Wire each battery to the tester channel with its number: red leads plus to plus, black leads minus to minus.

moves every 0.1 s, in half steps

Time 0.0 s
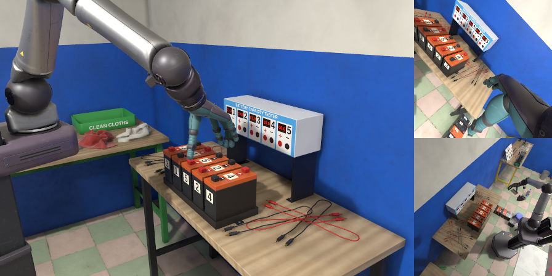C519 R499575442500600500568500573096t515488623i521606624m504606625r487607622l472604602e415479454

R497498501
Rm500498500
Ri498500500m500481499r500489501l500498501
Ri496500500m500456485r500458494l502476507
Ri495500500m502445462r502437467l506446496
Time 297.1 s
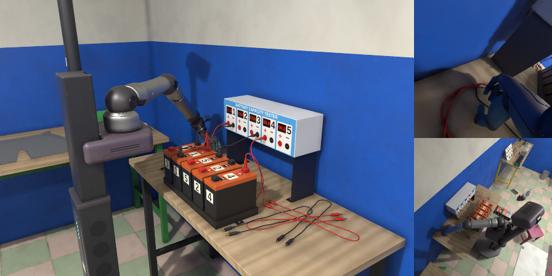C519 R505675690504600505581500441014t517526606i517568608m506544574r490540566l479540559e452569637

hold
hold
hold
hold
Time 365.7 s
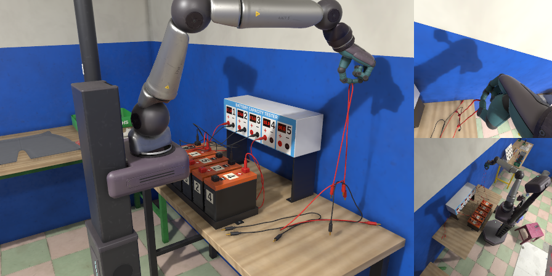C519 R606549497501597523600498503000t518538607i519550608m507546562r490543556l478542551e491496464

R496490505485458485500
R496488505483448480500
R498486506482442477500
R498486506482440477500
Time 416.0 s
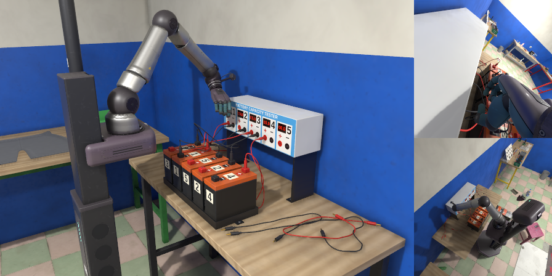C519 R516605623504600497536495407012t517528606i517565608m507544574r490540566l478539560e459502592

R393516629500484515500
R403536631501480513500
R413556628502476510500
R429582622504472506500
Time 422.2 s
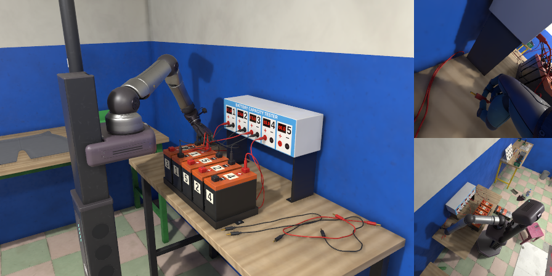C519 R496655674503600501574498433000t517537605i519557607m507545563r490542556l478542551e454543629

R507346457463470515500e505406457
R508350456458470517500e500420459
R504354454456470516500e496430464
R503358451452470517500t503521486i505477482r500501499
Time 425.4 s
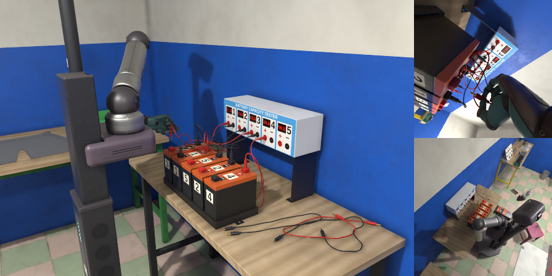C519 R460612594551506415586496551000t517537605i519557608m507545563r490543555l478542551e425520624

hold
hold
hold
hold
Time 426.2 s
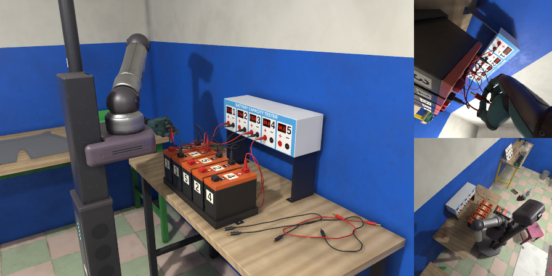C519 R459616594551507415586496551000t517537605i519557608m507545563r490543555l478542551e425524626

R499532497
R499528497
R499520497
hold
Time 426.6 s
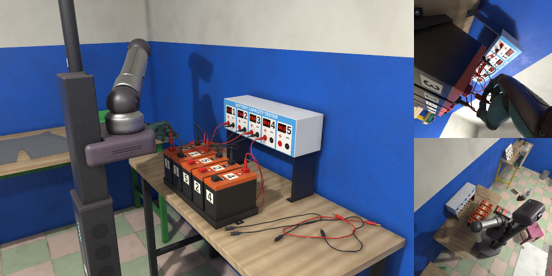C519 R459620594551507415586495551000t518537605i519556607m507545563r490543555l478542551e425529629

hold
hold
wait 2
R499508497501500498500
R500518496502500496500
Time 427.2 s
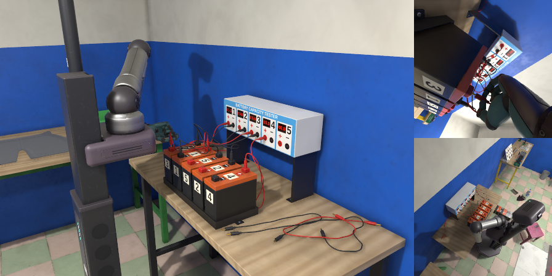C519 R459621594551507415586495551000t518537605i519556607m507545563r490543555l478542551e425529630

R498526495503500493500
R498530495505502489500
R497530497505502489500
R497528497504502491500
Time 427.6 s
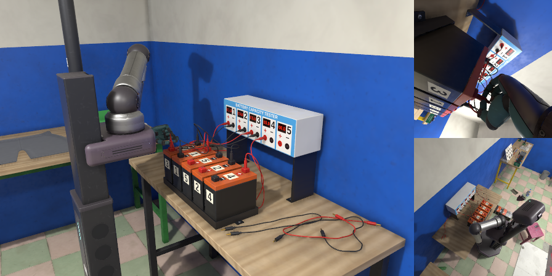C519 R459624594551506414586489551000t516537605i519557608m507545563r490543555l478542551e423535632

R497522497t505522485i505478483
hold
hold
hold
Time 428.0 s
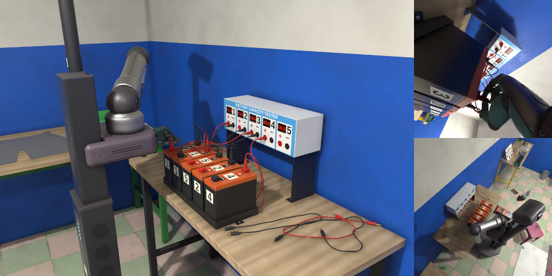C519 R459625594551506414585486550000t512538605i519557608m507545563r490543555l478542551e422537633

hold
R499506497500500500500t505511494i503487493
R499502497t500499500i500499500
R497498503t500498500i500501500
R494496508t500496501i500503499
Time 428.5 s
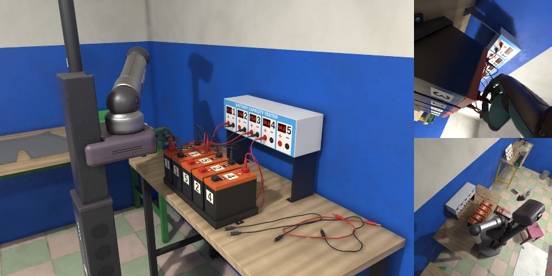C519 R459626594551507414585486550000t511537605i518559609m507545563r490543555l478542551e422537633

R487492521t500496501
R480488531t500497500e483488495
R477486534t503499500i500502500m500499504r500499502l500499501e468484493
R480484531t504499500m500499506r500498506l501498505e465482492
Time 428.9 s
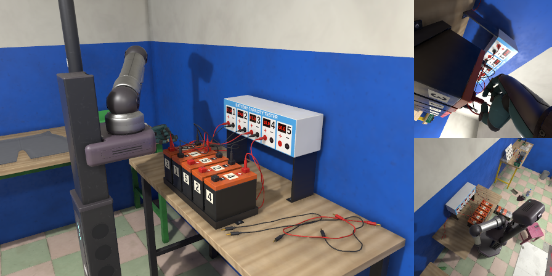C519 R457624598551506414585486550005t512533605i518561607m507544564r490542556l478542551e420535632

R485488520t505499501m500500506r500499505l500498504e468486493
Rm500500506r500499507l501497504e484492496
Rm500500505l500499504
Rm499500504r500499504l501500504
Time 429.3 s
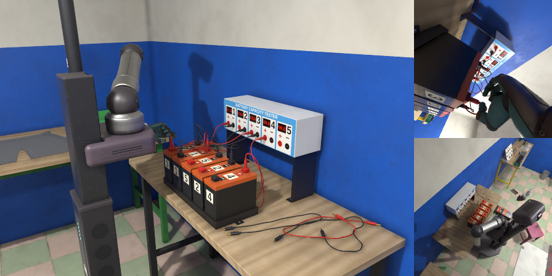C519 R455623601551506414585486550006t517532606i518562608m507544571r490541563l479539556e416533631

hold
Rr500500501
Rm500500501l500500501
hold
hold
R501500498
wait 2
R492490503t500498500i499501500
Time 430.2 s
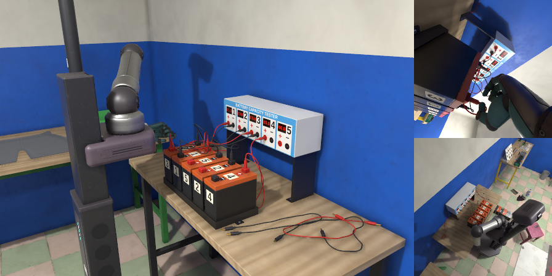C519 R455623601551506414585486550006t517532606i518562608m506544574r490540566l479539560e417533631

R485476511
R484452522501500503500e473448471
R492430529505500504500e476420455
R514412530511498511500
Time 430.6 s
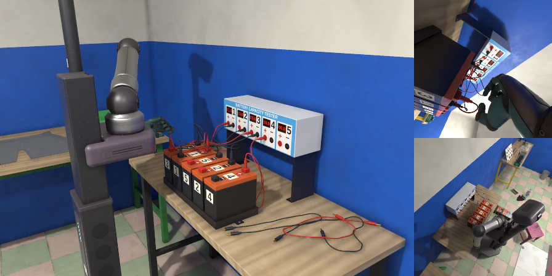C519 R453616605551508414586487550008t517530606i518563608m506544574r490540566l479539560e414527628

R537402525519496517500
R560404517529492523500
R575410508538488529500
R581422499542484533500
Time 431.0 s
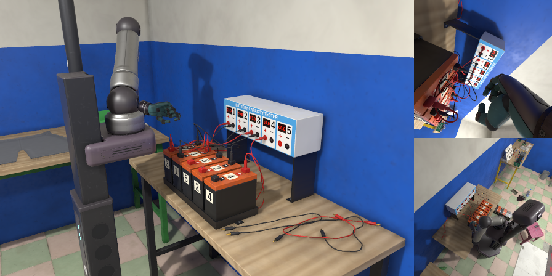C519 R460604608552524418585490551008t517530606i518563608m506544574r490540566l479539560e419506612

R584434492544484534500
R576450489541484532500
R566462487536486528500
R549474488527488522500
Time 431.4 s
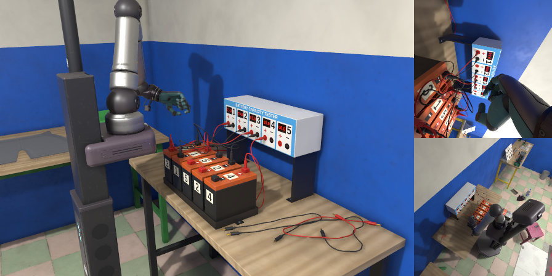C519 R473596608551550430583494556008t517530606i518563608m506544574r490540566l479539560e426490588

R535484489520492515500
hold
R511496494
hold
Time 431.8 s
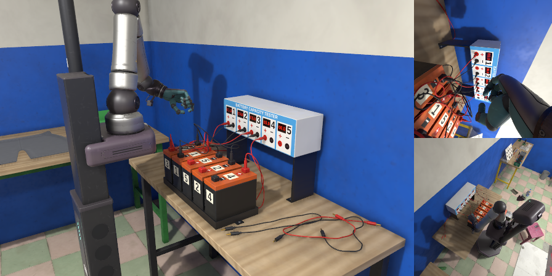C519 R477594607550559436581494558008t517530606i518563608m506544574r490540566l479539560e427486578

hold
hold
B500499500
B498494500
B495485500
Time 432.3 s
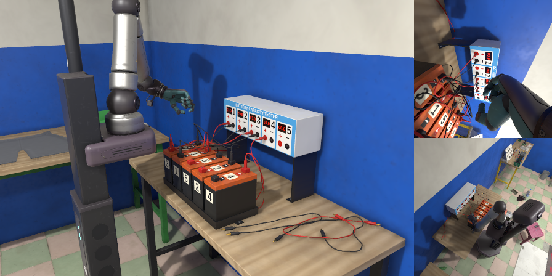C519 R477594606550559436581494558008t517530606i518563608m506544574r490540566l479539560e427486577

B491473500
R501498492502500501500 B488462500
B485453500
B483446500
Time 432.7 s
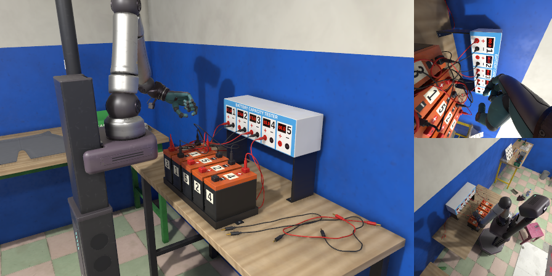C519 R482594588550559437581494558008t517530606i518563608m506544574r490540566l479539560e431486562

B481440500
B480437500
B480436500
B480437500
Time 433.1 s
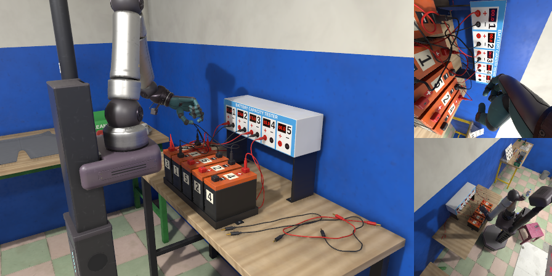C519 R489594561550559437581494558008t517530606i518563608m506544574r490540566l479539560e437486535

B481440500
B482445500
B485451500
B487460500
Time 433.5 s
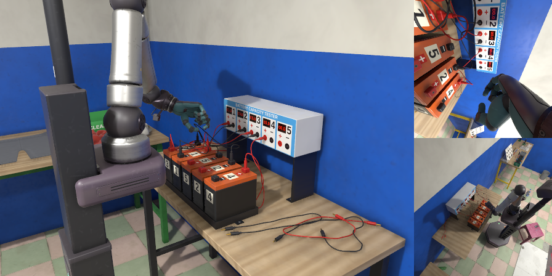C519 R495594538550559437581494558008t517530606i518563608m506544574r490540566l479539560e444486511

B491470500
B494481500
B497491500
hold
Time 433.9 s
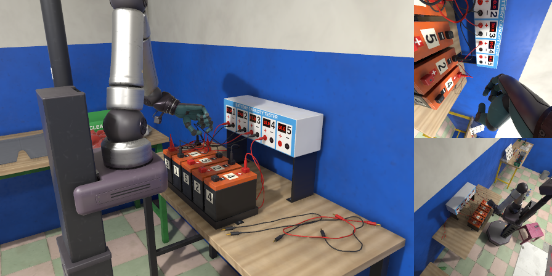C519 R497594530550560437581494558008t517530606i518563608m506544574r490540566l479539560e446486502

hold
hold
hold
hold
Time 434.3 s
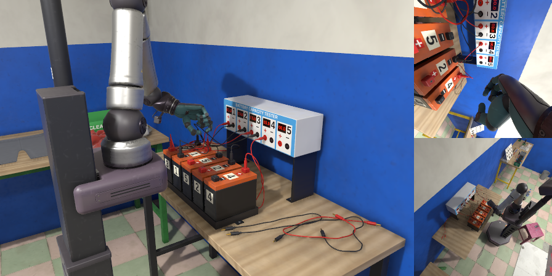C519 R496594531550559437581494558008t517530606i518563608m506544574r490540566l479539560e446486502

R517496492500498500500
R535490489501494503500
R563486479505492509500
R588482468508490517500
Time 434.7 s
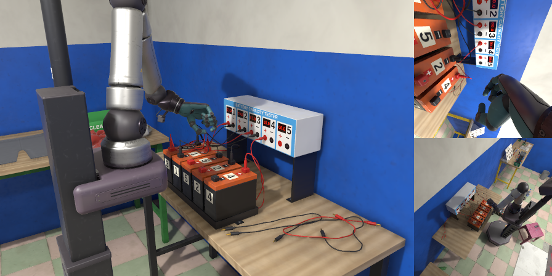C519 R502593530550561439580496560008t517530606i518563608m506544574r490540566l479539560e446485499

R607484456514488523500
R618488448519486527500
R618500441522484531500
R613510437525484534500
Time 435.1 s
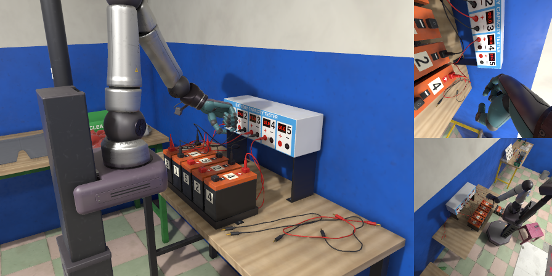C519 R520593523544573448576502566008t517530606i518563608m506544574r490540566l479539560e446483486

R605524436526484537500
R597534435527486538500
R583544437526486535500
R572548442526486531500
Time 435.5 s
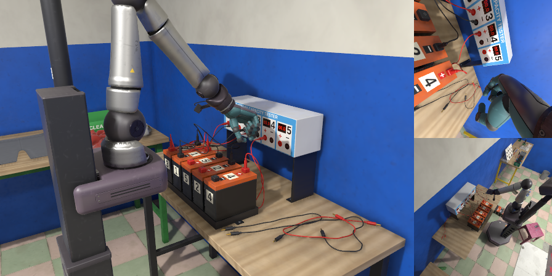C519 R535599514531587461569508572008t517530606i518563608m506544574r490540566l479539560e450483486

R559552447523488527500
R551556450523490527500
R553572446525490528500
R560590441528488531500
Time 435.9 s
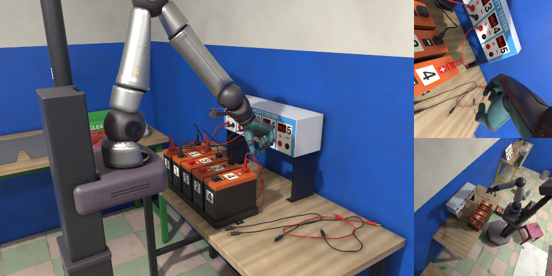C519 R543609507519595473564509577008t517530606i518563608m506544574r490540566l479539560e463486492

R569608434532488533500
R575620432534488534500
R579628431532488531500
R582634435531490528500
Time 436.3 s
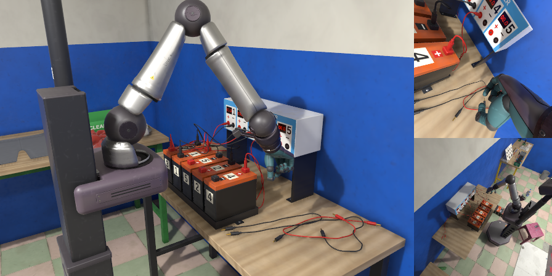C519 R555628498502599490557507582008t517530606i518563608m506544574r490540566l479539560e490500495

R587636439526490522500
R591634445522492514500
R589628453517492507500
R584616462512494503500
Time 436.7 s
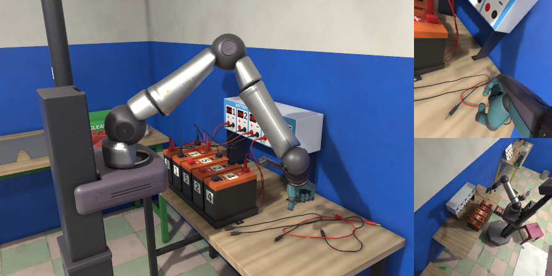C519 R569648490493600501553503585008t517530606i518563608m506544574r490540566l479539560e514522489

R568598472507496499500
R551576482505498498500
R530550491
R514528497
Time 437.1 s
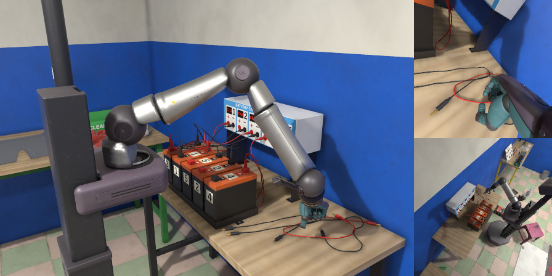C519 R577660487493600504551500586008t517530606i518563608m506544574r490540566l479539560e522538484

hold
R500504500
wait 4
R497498501
R497496503
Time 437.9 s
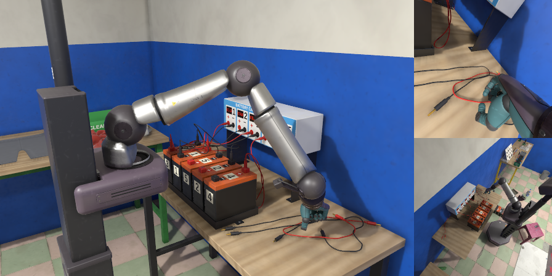C519 R578661487494600504552500586008t517530606i518563608m506544574r490540566l479539560e523540484

hold
hold
R496498500
hold
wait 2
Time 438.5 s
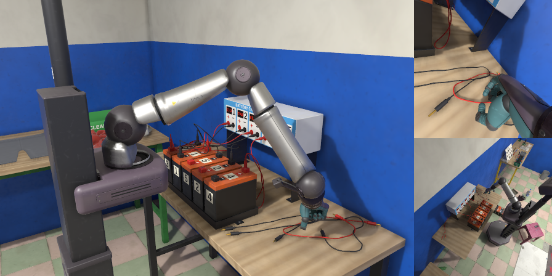C519 R577661488494600504552500586008t517530606i518563608m506544574r490540566l479539560e523539484

R483516510
R465536520
R453562530
R451576529
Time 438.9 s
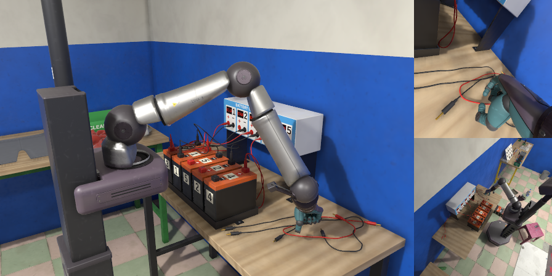C519 R573667491494600504551500586008t517530606i518563608m506544574r490540566l479539560e523541485

R460576522
R475562513
R486540507
hold
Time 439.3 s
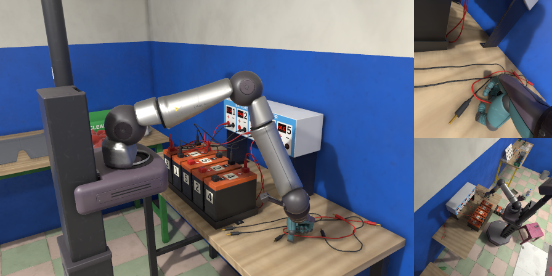C519 R569677493494600504552500586008t517530606i518563608m506544574r490540566l479539560e525547485

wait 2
Rt501500500
hold
Rt501505501i501496501
hold
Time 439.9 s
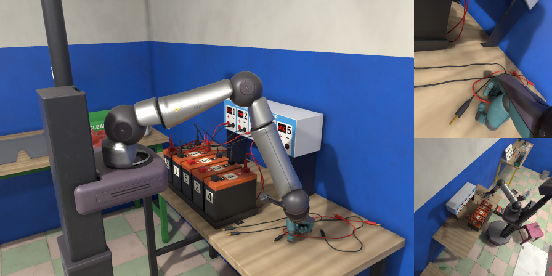C519 R569677493494600504552500586005t518532606i518562608m506544574r490540566l479539560e525548484

R498500499t500504500i500496500
Rt500502500i500495500
Ri500495500
Rt500502500
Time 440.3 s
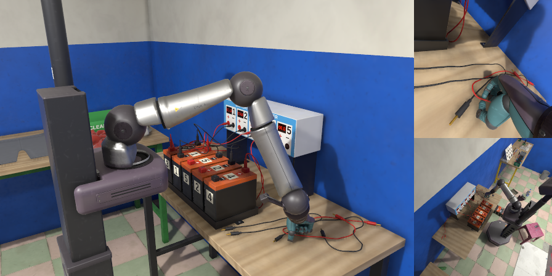C519 R569677493494600504552500586000t518535606i518557608m506544574r490540566l479539560e525548485

Rt500502500i501495500
R496500498t500503500
Ri501496500
Rt499503500i500496500
Rt500504500i500496499
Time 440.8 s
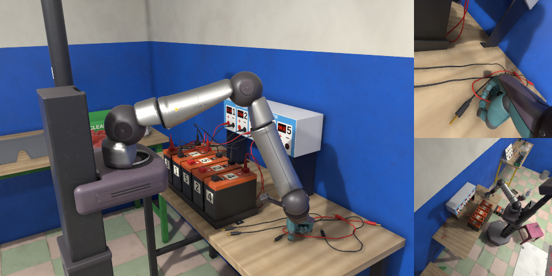C519 R569677493494600504552500586000t518538607i519552608m506544574r490540566l479539560e525548484

R498500499i500495499
Rt500504498i501496498m500500499l500500499
Rt501508495i502491495m500500497r500500497l500500497
R498500499t501513492i502488492
Rt501512493m500500497r500500497l501500497
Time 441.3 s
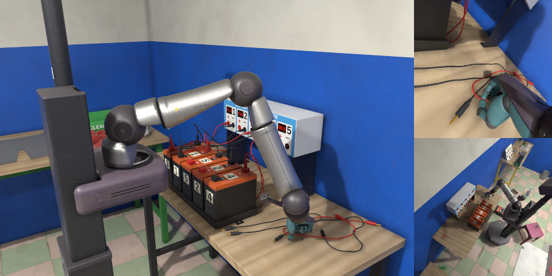C519 R569677493494600504552500586000t519539606i520551607m506544571r490540563l479539557e525548485

Ri502489493m500500497r500500497l501501498
Rm500500497l501501498
Rm500500497r500500497l500500498
Rm500500497r500500497l500500498
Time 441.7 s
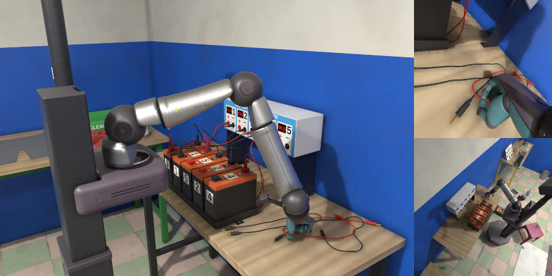C519 R569677493494600504552500586000t519539606i520551607m506544568r490540560l479540554e525548484

Rm500500497l500500498
R498496499m500500497r500501498l500501498
R500482500m500500497l500501498
R501464503m500501498r499501498
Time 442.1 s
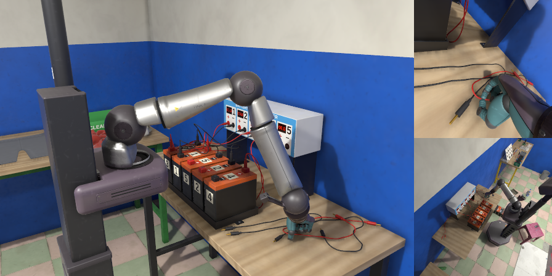C519 R569676493494600504552500586000t519539606i520551607m506544564r491541558l479541552e525547485

R505438504m500501498r499501499l500501499
R505416504
R507396505r500502499
R508386506
